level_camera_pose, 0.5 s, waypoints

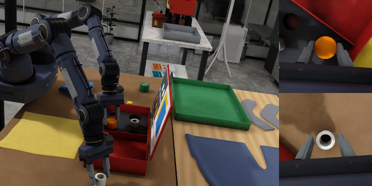R -38 716 912, 24 94 -24, -70 0 -72, 52. L -30 692 1267, 16 94 -30, -89 0 -46, 47. Base. Camera 1573, 5 39 92, 99 -13 0
R491679478524594476430500428052 L492673567516594470411500454047 B500500500

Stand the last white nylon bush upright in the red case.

R491679478525594476430500428000 L493676567516594470411500454037
